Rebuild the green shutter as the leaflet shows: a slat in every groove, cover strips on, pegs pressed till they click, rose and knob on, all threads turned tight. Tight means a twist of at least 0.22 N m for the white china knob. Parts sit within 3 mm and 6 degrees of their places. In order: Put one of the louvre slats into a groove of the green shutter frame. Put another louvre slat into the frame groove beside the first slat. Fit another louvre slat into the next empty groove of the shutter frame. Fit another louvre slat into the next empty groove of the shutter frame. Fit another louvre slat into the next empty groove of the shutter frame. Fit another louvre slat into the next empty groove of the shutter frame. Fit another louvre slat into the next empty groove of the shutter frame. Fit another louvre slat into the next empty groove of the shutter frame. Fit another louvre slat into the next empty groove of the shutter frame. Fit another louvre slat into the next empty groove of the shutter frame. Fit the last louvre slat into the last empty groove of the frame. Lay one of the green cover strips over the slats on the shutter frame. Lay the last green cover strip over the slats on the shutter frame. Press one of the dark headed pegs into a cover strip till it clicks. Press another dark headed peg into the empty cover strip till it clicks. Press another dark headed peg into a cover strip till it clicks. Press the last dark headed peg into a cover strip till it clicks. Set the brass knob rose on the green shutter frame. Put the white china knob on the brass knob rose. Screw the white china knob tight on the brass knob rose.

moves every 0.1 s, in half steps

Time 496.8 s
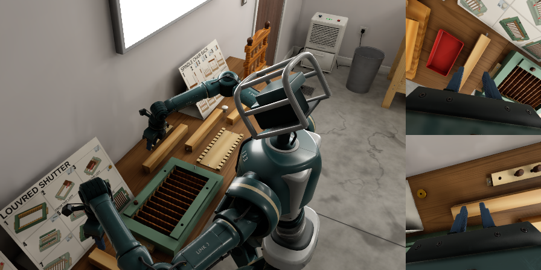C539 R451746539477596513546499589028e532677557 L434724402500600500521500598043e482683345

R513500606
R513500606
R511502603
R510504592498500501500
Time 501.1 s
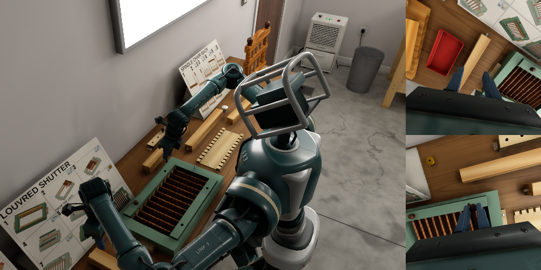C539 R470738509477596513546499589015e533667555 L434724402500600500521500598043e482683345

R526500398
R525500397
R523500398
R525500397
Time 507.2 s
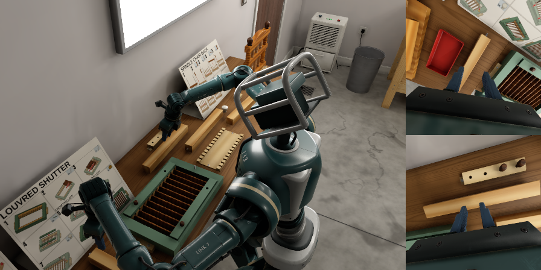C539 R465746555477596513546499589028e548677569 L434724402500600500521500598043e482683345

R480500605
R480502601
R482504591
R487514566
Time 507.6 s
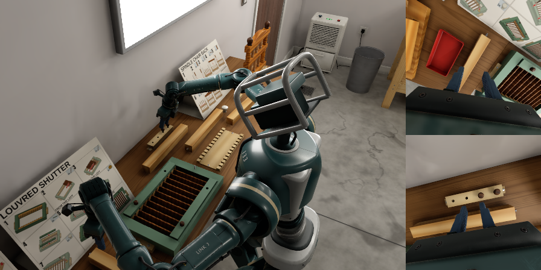C539 R461746576477597512546500589028e547681569 L434724402500600500521500598043e482683345

R492524540
R496518518
hold
hold
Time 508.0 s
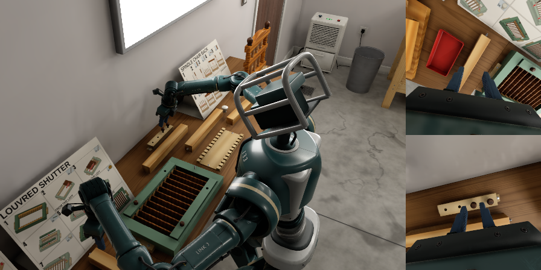C539 R459749582477596513546499589028e546683569 L434724402500600500521500598043e482683345

hold
R500512500
R500522500
R500526500
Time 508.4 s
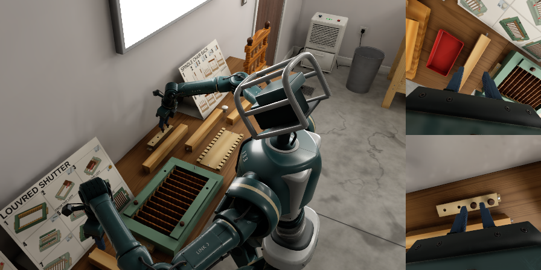C539 R459752582477596513546499589028e545685569 L434724402500600500521500598043e482683345

R500524500
R501524497
R501522497501500502500
R500514500
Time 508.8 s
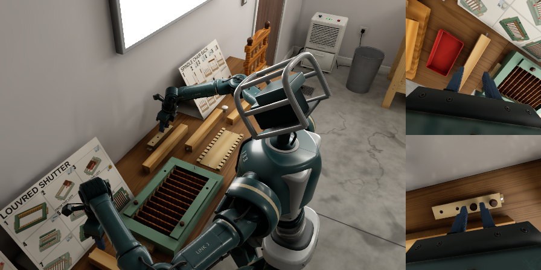C539 R459757581476596513546499589028e545687569 L434724402500600500521500598043e482683345

hold
R500500500
R499500498500500500472
R500500500
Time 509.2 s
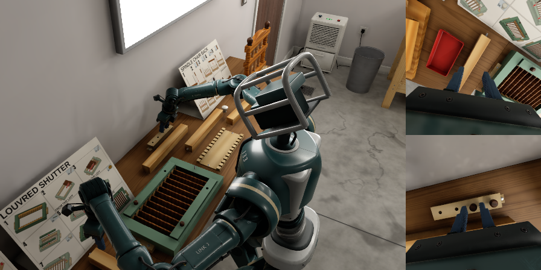C539 R459758582476596513546499589023e545687569 L434724402500600500521500598043e482683345

hold
hold
hold
hold
R500480500
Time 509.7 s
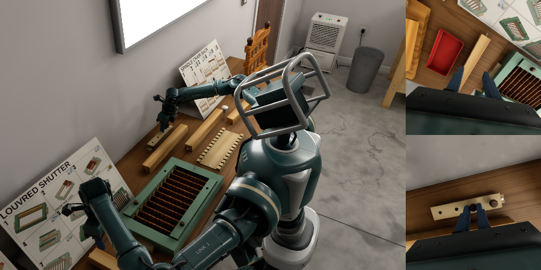C539 R459758582476596513546499589015e545687569 L434724402500600500521500598043e482683345

R500458500e503474501
R500438500
R501432493
R504434469
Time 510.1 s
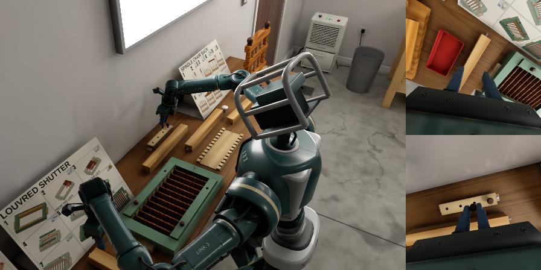C539 R459746581476596513546499589015e547681569 L434724402500600500521500598043e482683345

R506446443
R508468419499500498500
R508490403
R508500399
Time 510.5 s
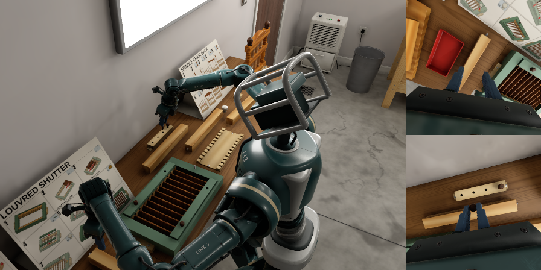C539 R461738565476596513546499589015e548675569 L434724402500600500521500598043e482683345

R510502398
R510502398e483478484
R508500399e476480481
R508500399e470488477
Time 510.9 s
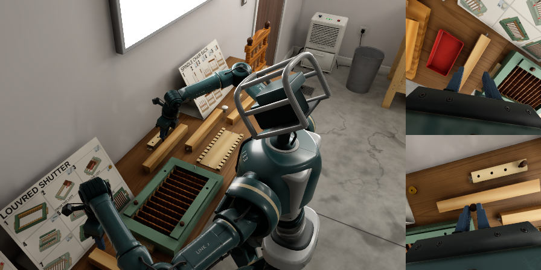C539 R464738543476596513546499589015e544671566 L434724402500600500521500598043e482683345

R508502399e468488474
R508500399
R511500400
R509504405497500499500
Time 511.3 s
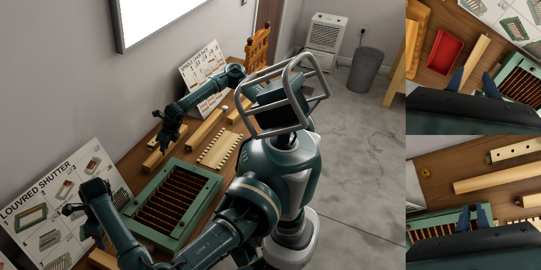C539 R466738520476596513546499589015e536669559 L434724402500600500521500598043e482683345

R507510418
R506522443
R503530471
R501522488
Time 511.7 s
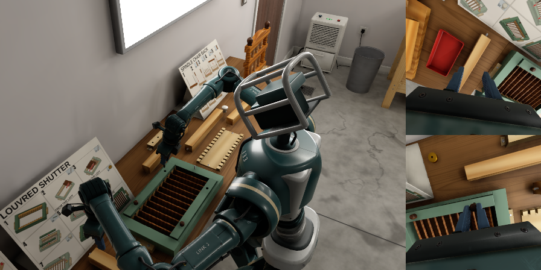C539 R468742508477596512546500589015e530670553 L434724402500600500521500598043e482683345

hold
hold
hold
R501508502501500502500
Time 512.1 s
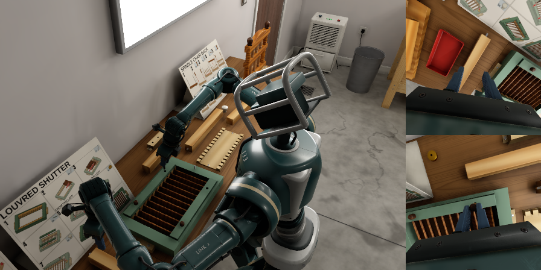C539 R468743507477596512546500589015e530671553 L434724402500600500521500598043e482683345

R503514501
R503518501501500502500
R501520502
R500524500
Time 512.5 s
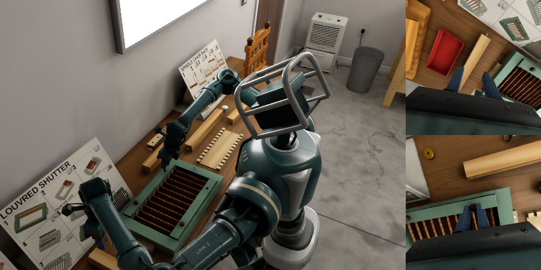C539 R468748507475596513546500589015e530672553 L434724402500600500521500598043e482683345

R500526500
R500528500
R500530500
R500532500
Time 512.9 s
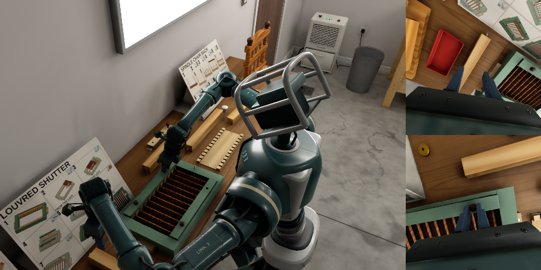C539 R468752507475596513546500589016e529675553 L434724402500600500521500598043e482683345

R500532500
R502522499
R502506499
R502500499
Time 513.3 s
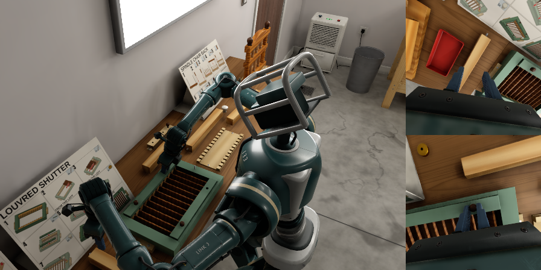C539 R468754508475596513546500589015e528676553 L434724402500600500521500598043e482683345

hold
hold
hold
R502500499498500501510
R502500499498500501508
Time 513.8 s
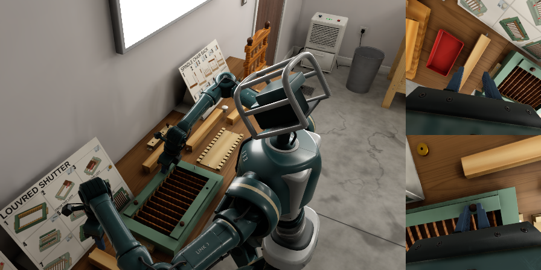C539 R468754507475596513546500589021e529676553 L434724402500600500521500598043e482683345

hold
hold
R500498500
R500486500
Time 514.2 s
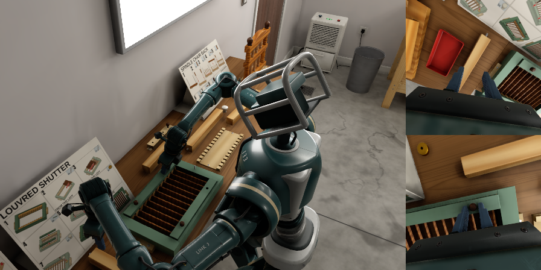C539 R468753507475596512546501589023e529676553 L434724402500600500521500598043e482683345

R498474501
R493476504
R489484506
hold
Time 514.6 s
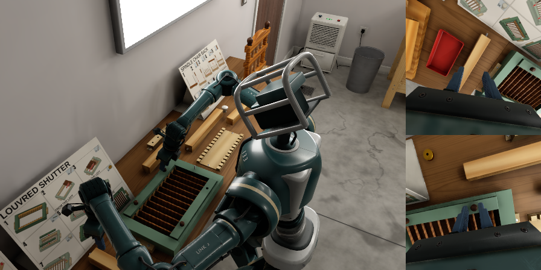C539 R466749508475596512546501589023e529674553 L434724402500600500521500598043e482683345

R498498501
hold
R498500501500500500477
hold
hold
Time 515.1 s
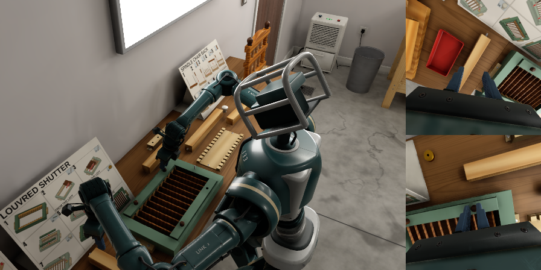C539 R466749508475596512546501589010e529674553 L434724402500600500521500598043e482683345

hold
hold
hold
R500506500
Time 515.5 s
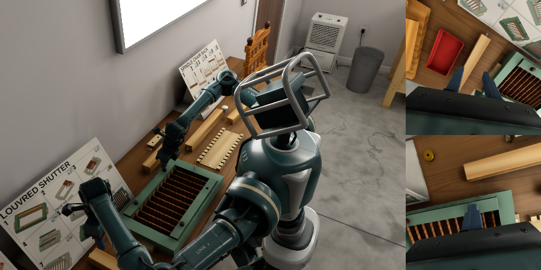C539 R466749508475596512546501589000e529674553 L434724402500600500521500598043e482683345

R500518500
R500524500e496506497
R501528502e495504496
R501532502e493512495
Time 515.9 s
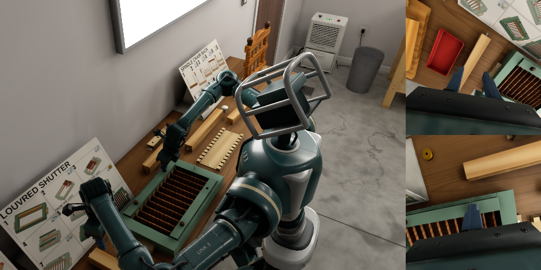C539 R466751508474596513546501589000e529674553 L434723402499600500521500598043e482683345

hold
R501522502
R501508502
R499496503
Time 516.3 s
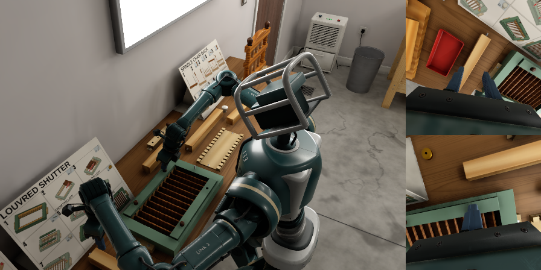C539 R467751508475596512546501589000e529674553 L434724402500600500521500598043e482683345

R499484503
R500480500
hold
hold
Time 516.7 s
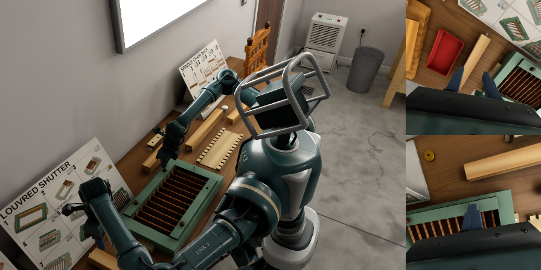C539 R467748508475596512546501589000e529673553 L434724402500600500521500598043e482683345

hold
R499492521500500500528
R500484543
R499486568
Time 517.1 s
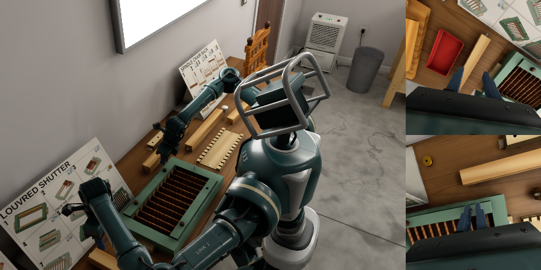C539 R466746514475596512546501589016e532672556 L434724402500600500521500598043e482683345

R500496586
R500500599
R499500602502500499500
R499500602
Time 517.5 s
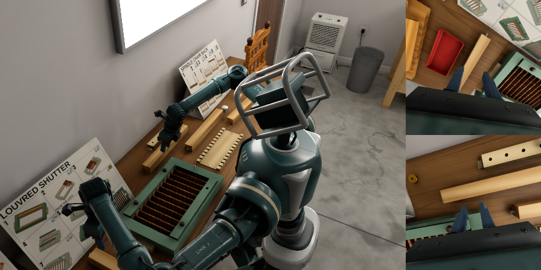C539 R466746533475596513546500589028e541674564 L434724402500600500521500598043e482683345

R499500602
R498500600
R500500599e527506517
R501500601e521506514
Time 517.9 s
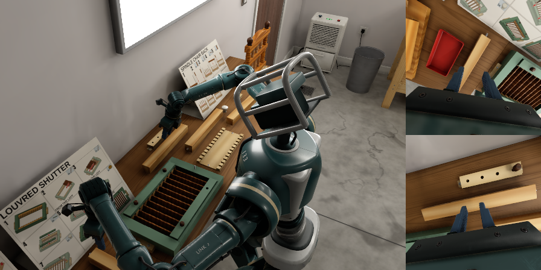C539 R465746558475596513546500589028e549676570 L434724402500600500521500598043e482683345

R499500602502500499500
R498502600
R500500599
R500500595500500500500
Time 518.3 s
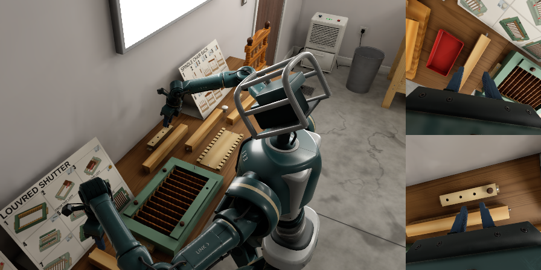C539 R465746577476596513546500589028e552679572 L434724402500600500521500598043e482683345

R500504586
R500516561
R501524536
R498516514
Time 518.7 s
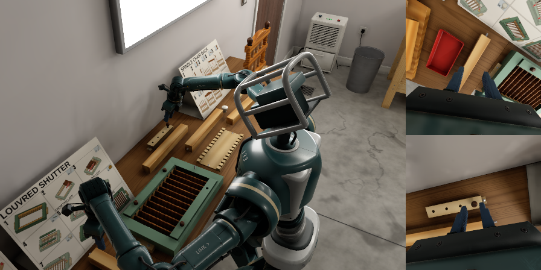C539 R465749592476596512546500589028e551683572 L434724402500600500521500598043e482683345

hold
hold
hold
R500510500
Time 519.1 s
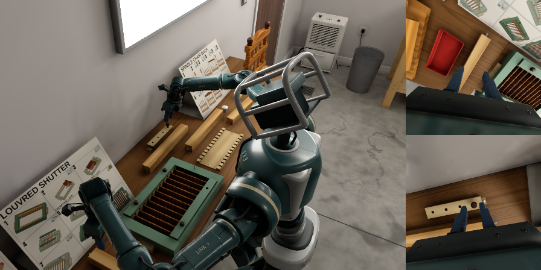C539 R465749592476596513546500589028e550683572 L434724402500600500521500598043e482683345

R500522500
R502526499
R502526499
R500524500503502501500
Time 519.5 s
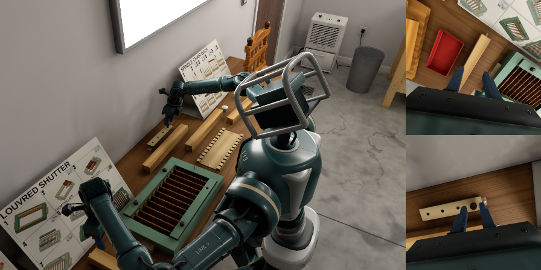C539 R465755592476596513546500589028e550686572 L434724402500600500521500598043e482683345

R500522500
R499514498500500500500
hold
hold
hold
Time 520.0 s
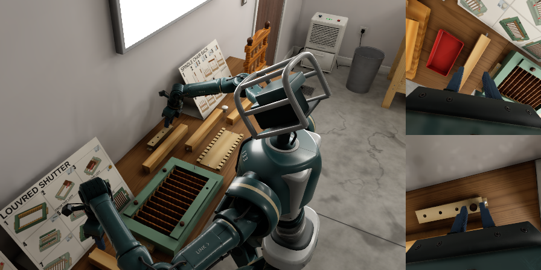C539 R465757591476596514546499589028e550687571 L434724402500600500521500598043e482683345

R501500502500500500472
hold
R500500500
hold
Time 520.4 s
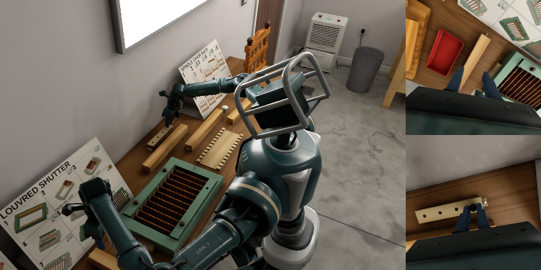C539 R465757592476596514547499589016e550687571 L434724402500600500521500598043e482683345

hold
hold
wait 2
R500478500
R502454499
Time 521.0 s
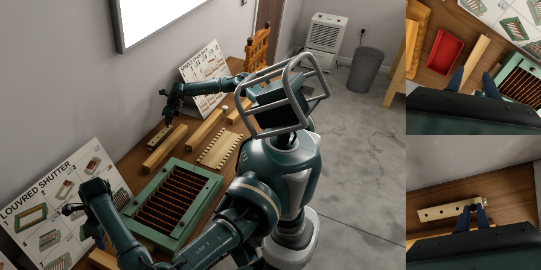C539 R465754592476596514547499589015e550686572 L434724402500600500521500598043e482683345

R502434499
R503428492e512460501
R515436465
R528452433
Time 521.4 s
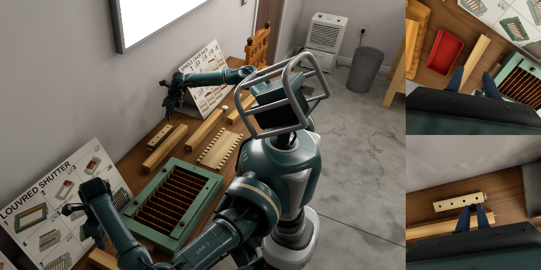C539 R467740586476596514547499588015e553678573 L434724402500600500521500598043e482683345

R538476413
R539492403
R542500399
R542500399
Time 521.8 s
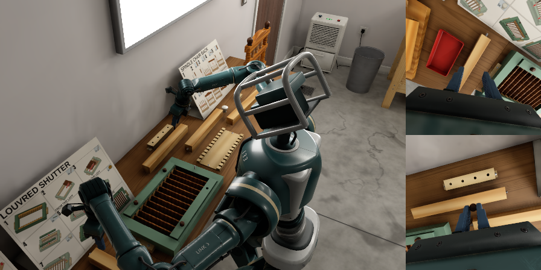C539 R476738565475596514547499588015e561674575 L434724402500600500521500598043e482683345

R542502399
R542502399e503482496
R541502402496500497500
R541500402
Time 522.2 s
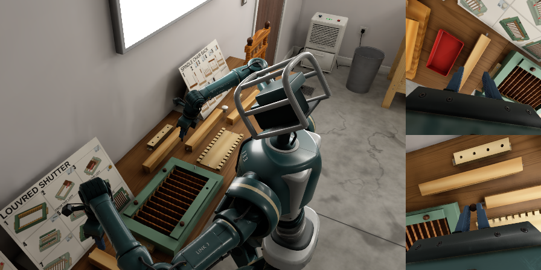C539 R486738544476596513547499588015e562670575 L434724402500600500521500598043e482683345

R542500399
R542502399
R540502400
R540500400e454478472
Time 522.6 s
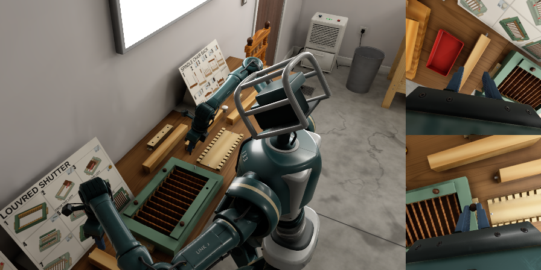C539 R494738524476596513547499588015e556668571 L434724402500600500521500598043e482683345

R541500402499498498500
R543502401
R542502399
R541500402
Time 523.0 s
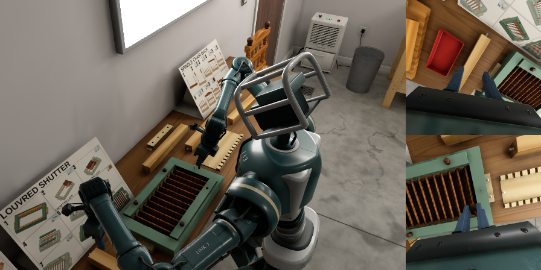C539 R505738500476596513546499589015e543664562 L434724402500600500521500598043e482683345

R540504404
R536510413e434490433
R523522441e450500447
R513530468497500499500e470514473
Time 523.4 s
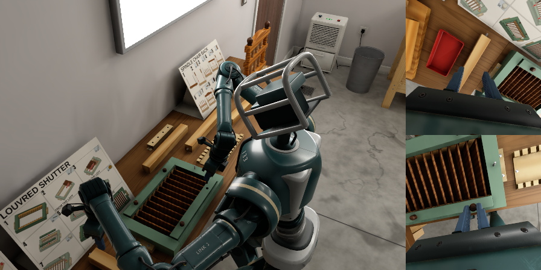C539 R512742485476596513546499589015e530662548 L434724402500600500521500598043e482683345

R506522490e487514489
R502508499
hold
hold
R500508500502500499500
